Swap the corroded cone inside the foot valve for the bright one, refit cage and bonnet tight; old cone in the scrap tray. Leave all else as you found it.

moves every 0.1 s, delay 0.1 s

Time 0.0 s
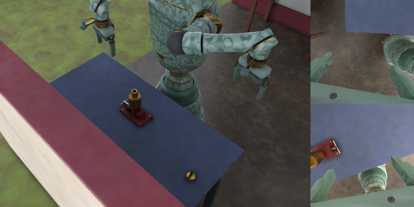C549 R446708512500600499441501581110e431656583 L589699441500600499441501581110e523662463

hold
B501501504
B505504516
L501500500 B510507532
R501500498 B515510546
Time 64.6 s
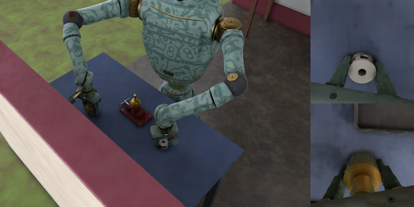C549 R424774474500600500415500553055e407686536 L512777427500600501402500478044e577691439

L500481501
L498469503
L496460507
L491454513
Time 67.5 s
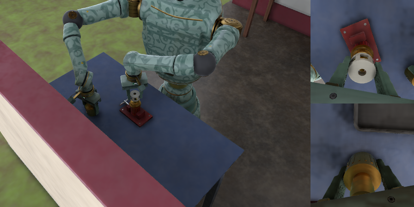C549 R424774474500600500415500553055e407686536 L479748471500600501402500479044e546675448

L500510501
L500509500
L500507500
L500504501
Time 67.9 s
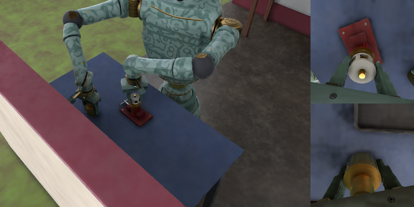C549 R424774474500600500415500553055e407686536 L479752472500600501402500479044e546678448

hold
hold
L501501500500500500522
hold
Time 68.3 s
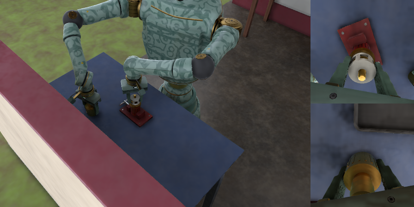C549 R424774474500600500415500553055e407686536 L479753472500600501402500479045e546678448

hold
hold
R500499501 L500497501
R500492501500499500500 L500490501
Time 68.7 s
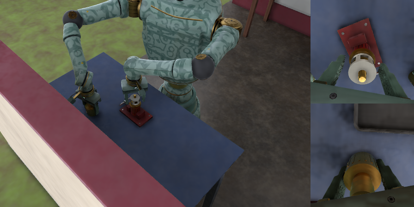C549 R424774474500600500415500553055e407686536 L479753472500600501402500479066e546678448

R501482500500498500500 L500482500
R507468499500495500500 L501471500
R514457500500492500500 L504463499
R523454500500490500500 L516463493
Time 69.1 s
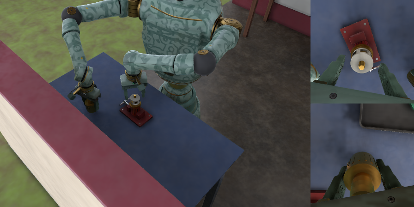C549 R426764473500600500412500548055e407682537 L479744471500600501402500479066e547674449

R530456499501490500500 L531467486
R537459498501490500500 L541475480
R541462498500489500500 L547484477500500500500
R543466499500489500500 L549491476
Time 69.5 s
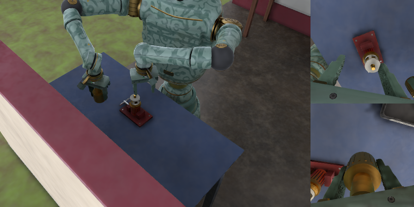C549 R440746473500600500406500534055e409671536 L493731464499600500402500479066e560664445

R545470498500490500500 L549494475
R548474498500490500500 L549496475
R550479498500489500500 L548497476
R550487499500489499500 L542499480
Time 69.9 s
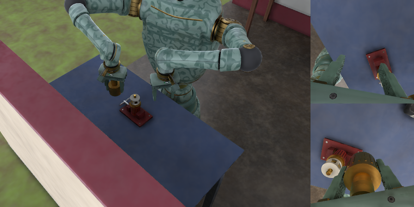C549 R460734472499600500402499518055e416663529 L514728453499600501402499479066e583662442

R547497499500490499500 L534500484
R534510499500492500500 L524501488
R519519499500494500500 L515501493
R508519500500497499500 L507500497
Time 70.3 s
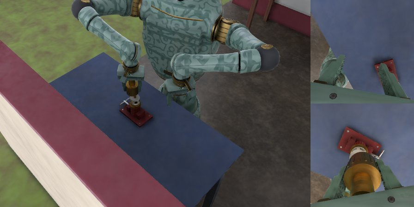C549 R477735471499600500400499504055e425662519 L527728446499600501402500479066e599663444

R502513501
R500506501
R500501501
hold
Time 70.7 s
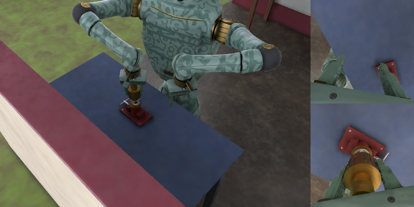C549 R479740471500600500400500503055e426666516 L528728446500600501402500479066e600663444

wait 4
R500498501
hold
hold
hold
R501505500
R501511500
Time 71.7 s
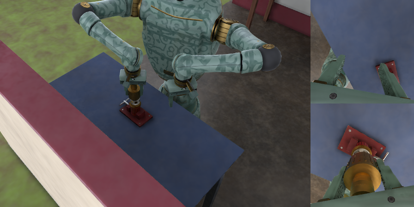C549 R478740471500600500400500503055e426666517 L528728446500600501402500479066e600663444

R500514501
R500514501
R501514501
R501513501
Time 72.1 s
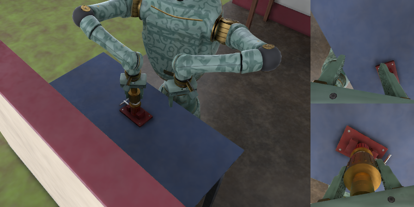C549 R478746471500600500400500503055e426669515 L528728446500600501402500479066e600663444

R500510501
R500507500
R500503500
R500502501
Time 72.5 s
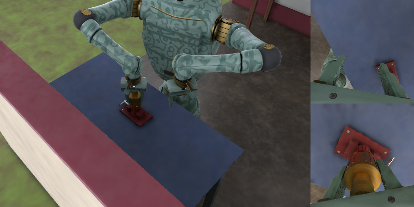C549 R479751471500600500400500503055e426672514 L528728446500600501402500479066e600663444

hold
hold
R500502501500512501500
R499503501500526501500
R499503501500539501500
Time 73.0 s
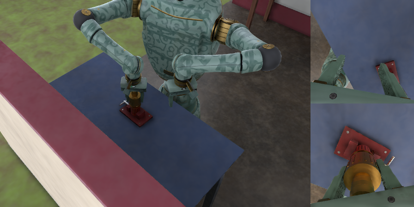C549 R479751471500600500400500510055e426673514 L528728446500600501402500479066e600663444

R499503501500548501500
R499503501500552501500
R499503501500553501500
R500503501500554501500
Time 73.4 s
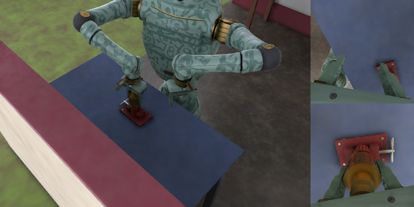C549 R479751471501600500428501569055e425675515 L528728446500600501402500479066e600663444

R500503501500554501500
R500503501500554501500
R500503501500553501500
R500503501501553501500
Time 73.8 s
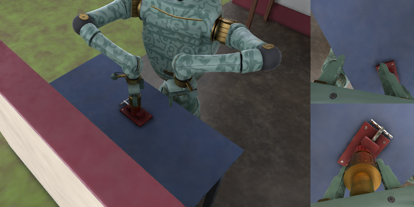C549 R479751471501600499501501600055e424679515 L528728446500600501402500479066e600663444

R500502501501554501500
R500502501500554501500
R500502501500553500500
R500502501500553500500
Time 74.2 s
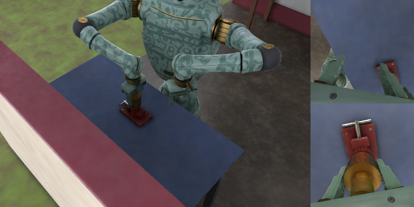C549 R478751471500600500573500569055e423683516 L528728446500600501402500479066e600663444

R501502501500554500500
R501502501500554500500
R501502501500553501500
R501502501500553501500
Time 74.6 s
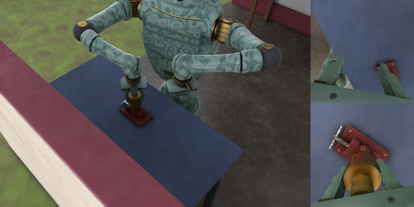C549 R479751471500600500600500496055e422689516 L528728446500600501402500479066e600663444

R501502501500554501500
R501502501500553501500
R501502501500553501500
R501502501500553500500
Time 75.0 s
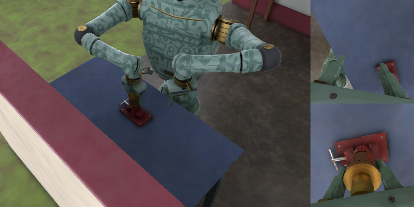C549 R479751471500600500566499425055e422694517 L528728446500600501402500479066e600663444

R501502501500553500500
R501502501500554500500
R501502500500552500500
R501502500500543500500
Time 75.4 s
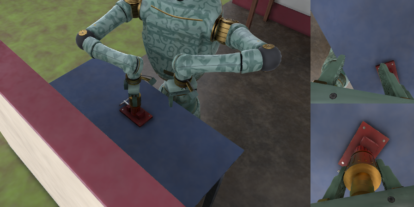C549 R479751471500600500492500400055e423701517 L528728446500600501402500479066e600663444

R501502501500533500500
R501502501500518500500
R501502501500506500500
hold
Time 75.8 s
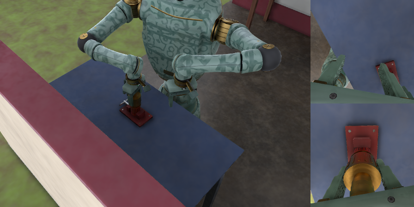C549 R479752471500600500446500416055e424704517 L528728446500600501402500479066e600663444

hold
R501502501500488500524
R501502501500475500500
R500501501500462500500
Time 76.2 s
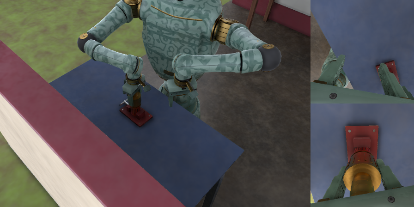C549 R479752471500600500451500413060e424704517 L528728446500600501402500479066e600663444

R499498501500453500500
R499498501500450500500 L500499501
R500499500500449500500
R500500500501449500500
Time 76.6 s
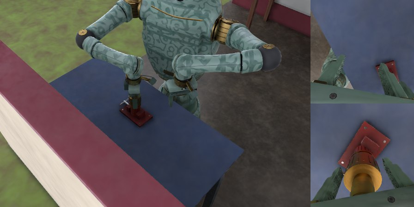C549 R479752471500600500515500401079e423698517 L528728446500600501402500479066e600663444

R500500501501449500500
R500499501500449499500
R500499501500449499500e499491500
R500500500500449500500
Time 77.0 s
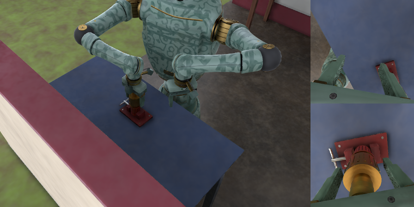C549 R479752471500600500586500449079e422691516 L528728446500600501402500479066e600663444

R500500500500449500500
R500499500500449500500
R500499501500449499500
R500499501500449499500
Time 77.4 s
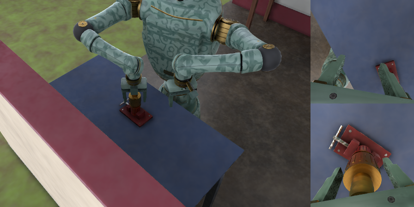C549 R479752471500600500599500515079e423687516 L528728446500600501402500479066e600663444

R500500501500449500500
R501499500500449500500
R501499500501449500500
R500500500501449500500
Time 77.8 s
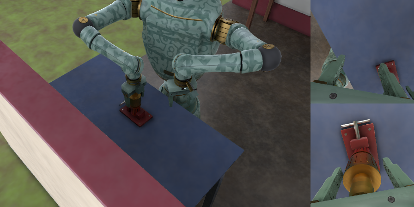C549 R479752471500600500560500580079e423682515 L528728446500600501402500479066e600663444

R500500500500449499500
R500499501500449499500
R499499501500449500500
R500500501500449500500
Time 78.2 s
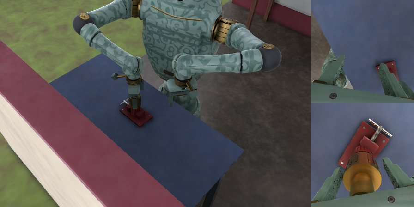C549 R479752471500600500486500599079e425677515 L528728446500600501402500479066e600663444

R500500500500448500500
R500499500501448500500
R500499501501451500500
R500500501500459499500
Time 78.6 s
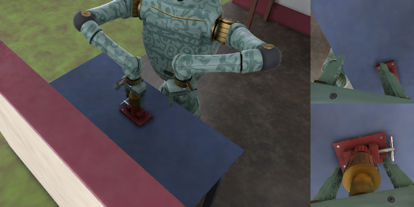C549 R479752471500600500420500560079e426673514 L528728446500600501402500479066e600663444

R500500501500471499470
R500499500500496500500
R501499500500521501500
R499499500500539501500
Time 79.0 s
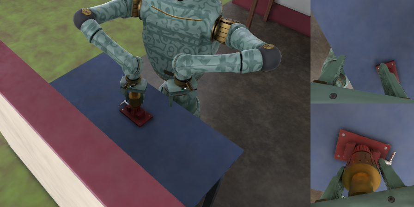C549 R479752471500600500403500525055e426672514 L528728446500600501402500479066e600663444

R499499500500550501500
R499499500500554501500e496511501
R499499500500555501500
R499499500500555501500
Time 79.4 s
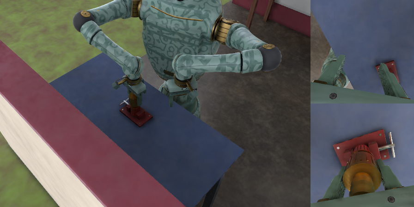C549 R479752471501600500441501581055e425676515 L528728446500600501402500479066e600663444

R499499501500555501500
R499499501500555501500
R499499501500555501500
R499499501501554501500
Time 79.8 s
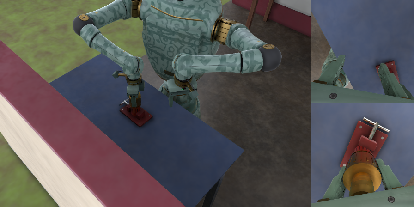C549 R479752471501600499521500598055e424680515 L528728446500600501402500479066e600663444

R499499501500554501500
R500499501500555501500
R500499502500555501500
R500499502500555501500
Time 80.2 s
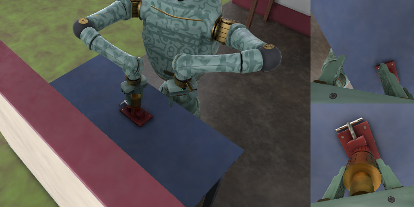C549 R479752471500600500586500551055e423684515 L528728446500600501402500479066e600663444

R500499502500555501500
R500499502500554501500
R500499502500554501500
R501499502500554501500
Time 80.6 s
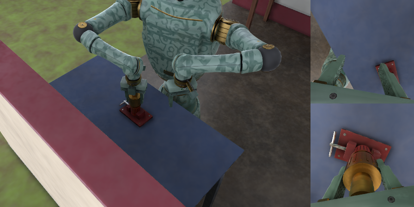C549 R478752471500600500596500471055e422690516 L528728446500600501402500479066e600663444

R501499502500554501500
R501499501500555501500
R501499501500555500500e502518501
R501499501500555500500
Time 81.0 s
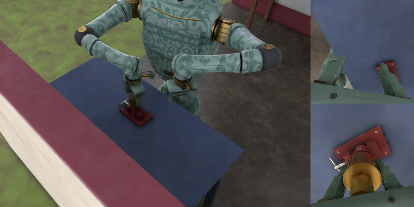C549 R478752471500600499543499410055e422696517 L528728446500600501402500479066e600663444

R502499501500554500500
R502499501500554500500
R502499501500552500500
R502499500500544500500
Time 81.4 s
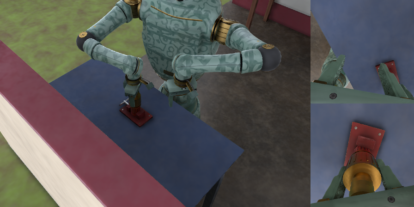C549 R478752471500600500453500412055e423705518 L528728446500600501402500479066e600663444

R502499500500533500500
R502499500500518500500
hold
hold
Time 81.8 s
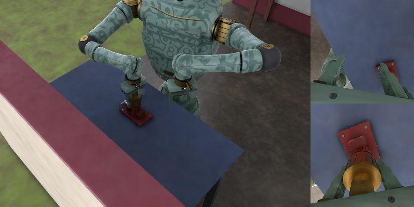C549 R478753471500600500422500438055e424707518 L528728446500600501402500479066e600663444

R501499500500487500523
R501499500500472500500
R501499500500459500500
R501499500500451500500
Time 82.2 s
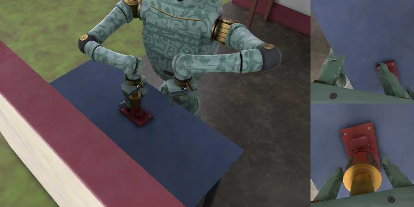C549 R479752471500600500435500424078e424706518 L528728446500600501402500479066e600663444

R500500501501446500500
R500500501501446500500
R500499501500446499500
R500499501500446499500
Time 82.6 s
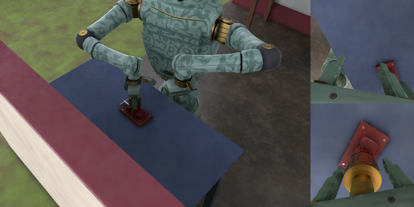C549 R479753471500600500508500400078e423699516 L528728446500600501402500479066e600663444

R500499500500446500500
R500499500500446500500
R500499501500446500500e499490500
R500500501500446499500
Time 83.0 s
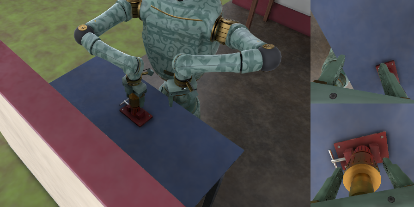C549 R479752471500600500579500438078e423692516 L528728446500600501402500479066e600663444

R500500500500446499500
R500500500500446500500
R500499501500446500500
R500499501500446500500
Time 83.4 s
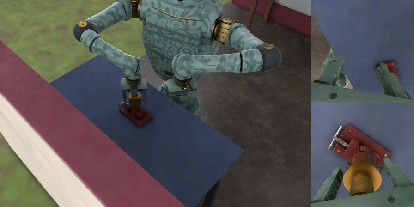C549 R479753471500600500599500516078e423687516 L528728446500600501402500479066e600663444

R500499500500446500500
R500499500501446500500
R500499501501446500500
R500500501500446499500
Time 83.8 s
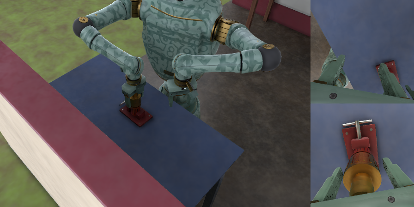C549 R479752471500600500555500583078e424681515 L528728446500600501402500479066e600663444

R500500500500446499500
R500499500500446500500
R500499500500446500500
R500499501501446500500
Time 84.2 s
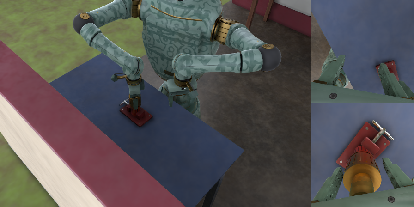C549 R479752471500600500476500597078e425677515 L528728446500600501402500479066e600663444

R500499501501446500500
R500500500500447499500
R500500500500456499500
R500499501500469500471
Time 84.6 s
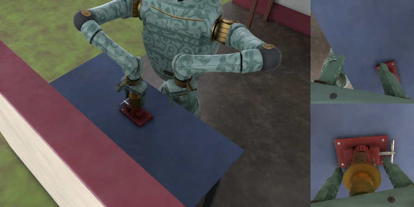C549 R479752471500600500413500549078e426673514 L528728446500600501402500479066e600663444

R500499501500495500500
R500500501500520500500
R500500501500539501500
R500500501500550501500
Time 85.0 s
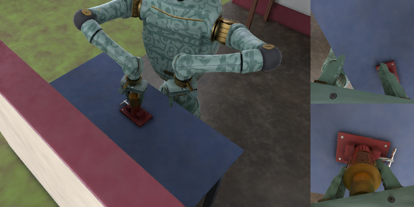C549 R479752471500600500408501539054e426672514 L528728446500600501402500479066e600663444

R500500501500554501500
R499500501500555501500
R499500501500555501500e496513501
R499500501500554501500
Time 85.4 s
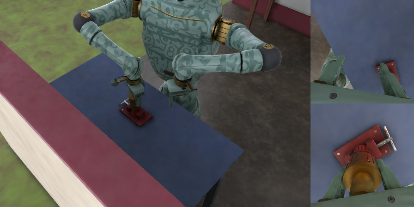C549 R479752471500600500462501593054e425676515 L528728446500600501402500479066e600663444

R500500501500554500500
R500500501500555500500
R500500501500554500500
R500500501500555500500
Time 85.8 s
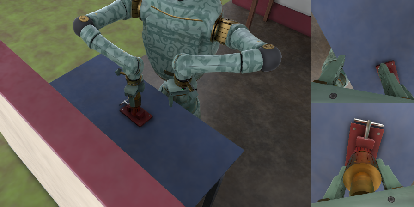C549 R479752471500600500543500590054e424681515 L528728446500600501402500479066e600663444

R500500501500555500500
R500500501500554500500
R500500501500554500500
R500500501500554501500
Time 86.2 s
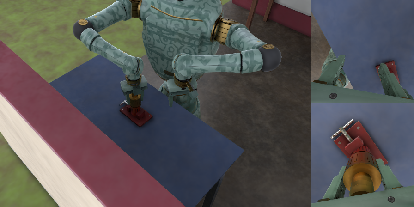C549 R479753471500600500596500529054e423686515 L528728446500600501402500479066e600663444

R500500501500554501500
R500500501500555501500
R501500501500555501500
R501500501500554501500
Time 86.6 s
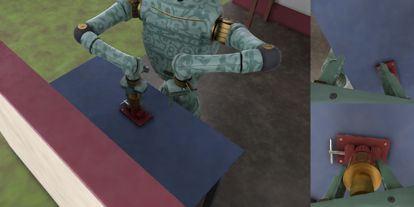C549 R478753471500600500586500449054e422692516 L528728446500600501402500479066e600663444

R501500501500554501500
R501500501500554501500
R501500501500554501500
R501500501500554500500
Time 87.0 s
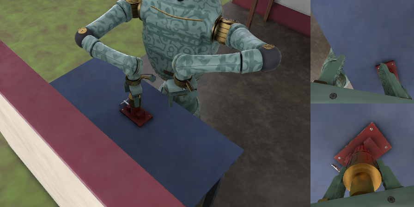C549 R478753471500600500520500402054e422698517 L528728446500600501402500479066e600663444

R501500501500555500500
R501500501500553500500
R501499500500544500500
R501499500500533500500
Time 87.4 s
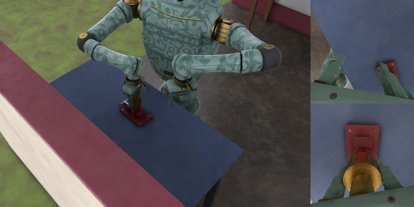C549 R478753471500600500442500419054e423704517 L528728446500600501402500479066e600663444

R501499500500518500500
hold
hold
R501499500500487500524
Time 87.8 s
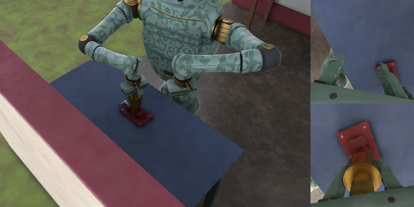C549 R478753471500600500420500440054e424707518 L528728446500600501402500479066e600663444

R501499500500473500500
R501500500500460500500e498492500
R500500501500450499500
R500499501500446499500
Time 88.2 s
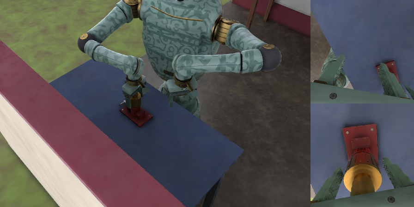C549 R479753471500600500447500415078e424704517 L528728446500600501402500479066e600663444

R500500501500445500500
R500500501500446500500
R500499500500446500500
R499499500500445500500
